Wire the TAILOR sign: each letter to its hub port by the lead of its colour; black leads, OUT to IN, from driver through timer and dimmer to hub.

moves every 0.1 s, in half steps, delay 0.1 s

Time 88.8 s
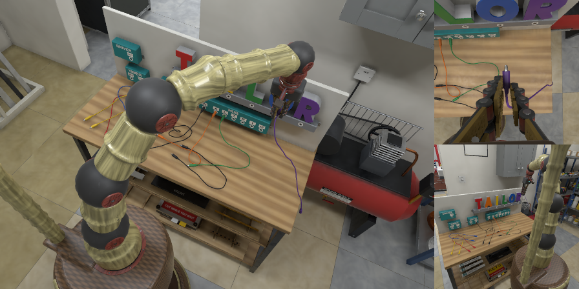C556 R566698418508598517591500459011e475616345

R448598539
R450598540
R450598540
R451598541
R451598541
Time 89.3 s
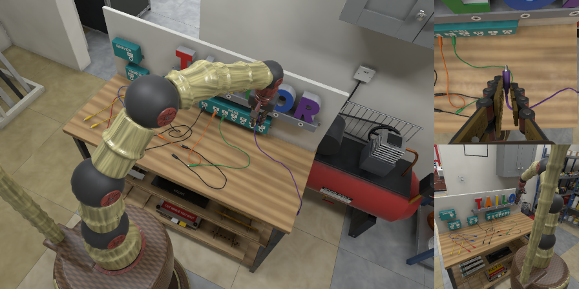C556 R553724429508598517591500459011e474619351

R454598541
R459598544
R464600548
R475602553
R486598558
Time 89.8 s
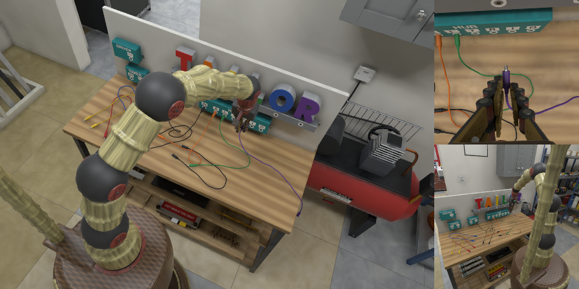C556 R543750440508598517591500459011e476626361

R497594559
R507586559
R513570551
R514550539
R509522521
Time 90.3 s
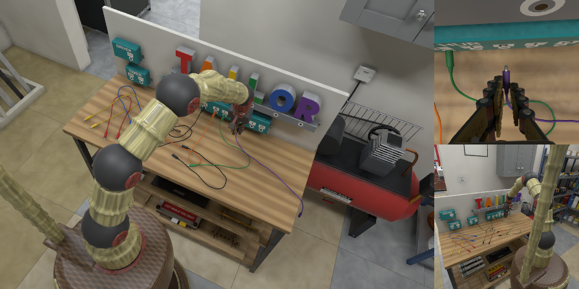C556 R544773455507598517591500459011e484640377

R504504505
hold
hold
hold
hold
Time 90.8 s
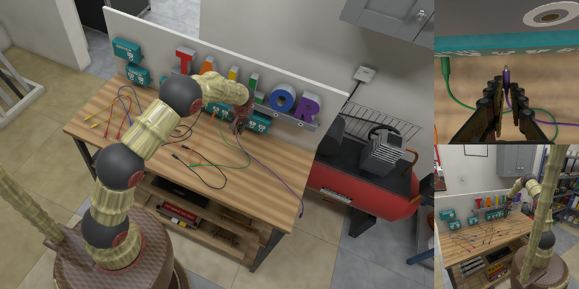C556 R545775456508598517591500459011e486643379

hold
R497496500
hold
R497496500
hold
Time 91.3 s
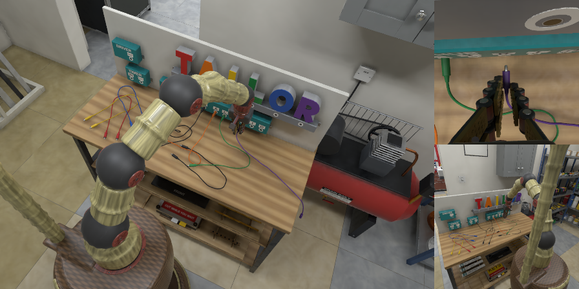C556 R545775457508598517591500459011e486643379

hold
R503496510496496502500
R506494519490494503500
R507494522
R506496516497498500500
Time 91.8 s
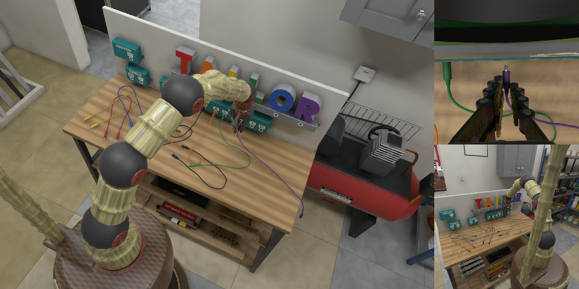C556 R546774459506599513592500461011e487645381

R501494508503498500500
R500492503506500499500
R500490503510500497500
R500488503511500495500
hold
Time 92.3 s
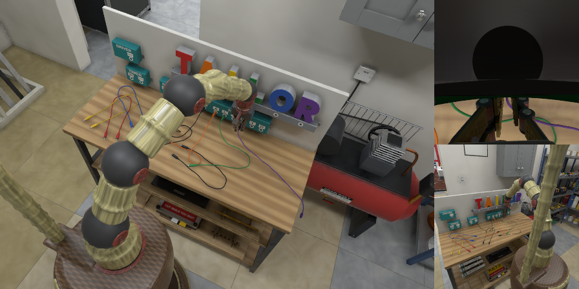C556 R547775461506599516592500462011e488646382

R500490503505500496500
R501492506504500498500
R501492508
R505490513
R506490516
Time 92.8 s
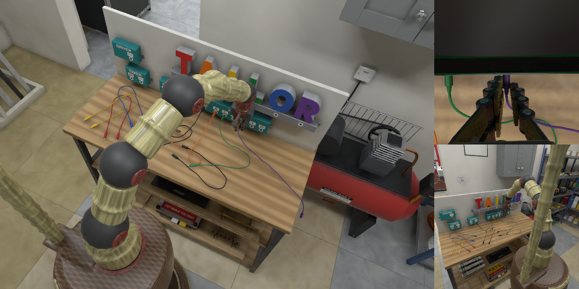C556 R547774461507598518592500462011e487646381

R507490517
R506490516
R504490515
R506490516507500497500
R506490519508500496500
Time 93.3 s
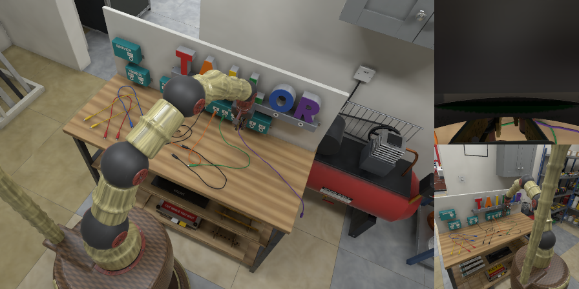C556 R547774463507598517592500462011e488647383

R508490520
hold
hold
R506490519
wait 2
R500490507511500495500
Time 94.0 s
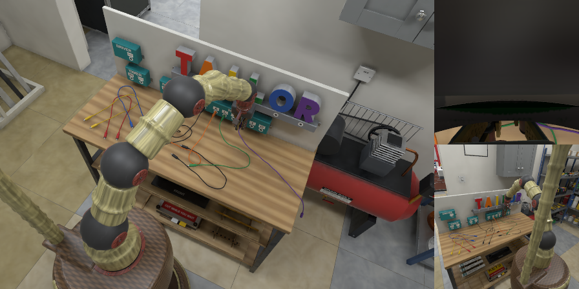C556 R548774463507598518592500462011e488647383

R497490498512500494511
R495490497
hold
hold
hold
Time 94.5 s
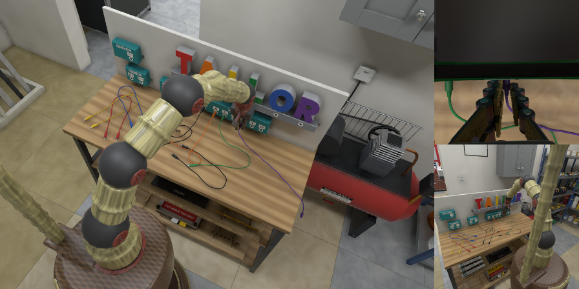C556 R548774463510597522592500462012e487645381

hold
R498494496500500500524
R487476491
R470460484500498500500
R436454480500486500500
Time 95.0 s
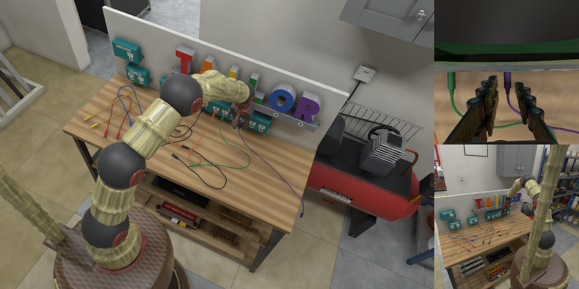C556 R547772462510597522592500462032e486643380

R404468476499472502500
R386484481497456500500
R379498484494446501500
R380502486494440501500
R380504486496438502500
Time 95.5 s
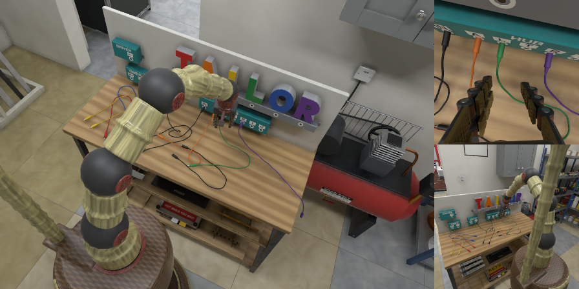C556 R521766457503597523600499493046e472632372

R379504484496438502500
R379504484494438501500
R379504484496438499500
R380504486497438500500
R379504484497440500500
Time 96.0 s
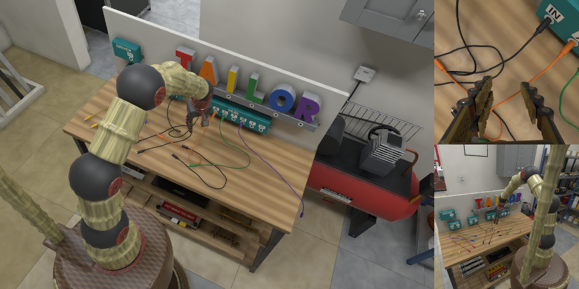C556 R494767454493598518591499540046e463629371

R381508485496440499500
R390518486496442499500
R403532488497446500500
R434544490497460500500
R466546493500474500500
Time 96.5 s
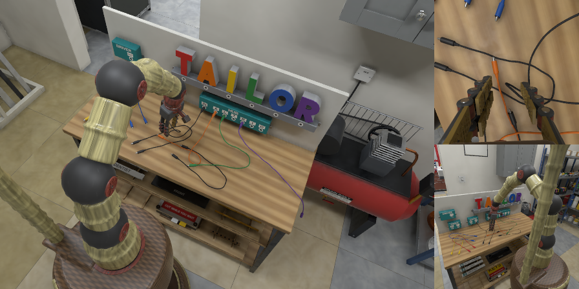C556 R466771451487599510560499580046e453629372

R491528496502488501500
R499510494
hold
R500496497500500500500
hold
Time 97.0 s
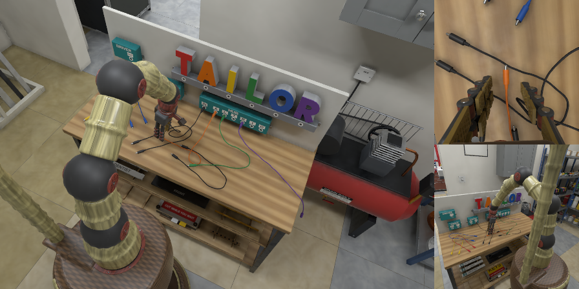C556 R461778451486599509550500586046e452632376

hold
R496512499492502490476
R491526499488504482500
R487536501489504480500
R493532500493502485500
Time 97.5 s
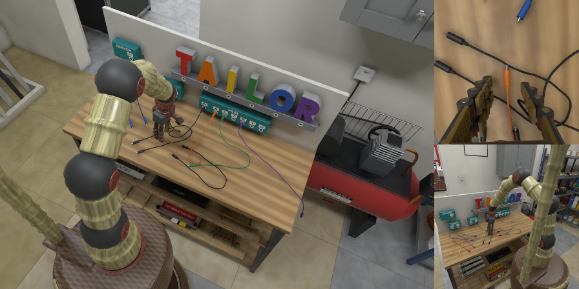C556 R460782451494600503552501586045e449635381

R498520499
R501508496
R499500492
R495498487500500503500
R496498488506500512500
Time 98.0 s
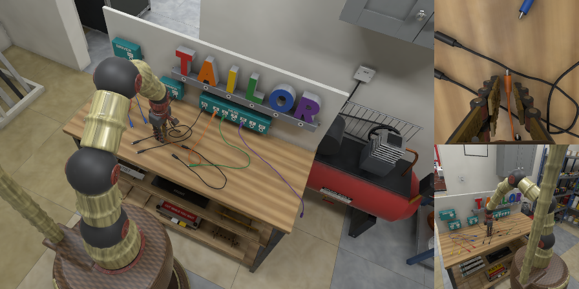C556 R459786450499600501552500585022e448636382

R503498492511500520500
R505500496511502515500
R504502498
R501502498502500501500
hold
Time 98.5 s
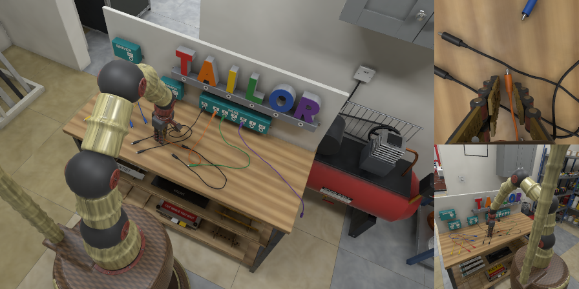C556 R459786449489599507553500585022e451636380

hold
hold
R501502498500500500478
hold
hold
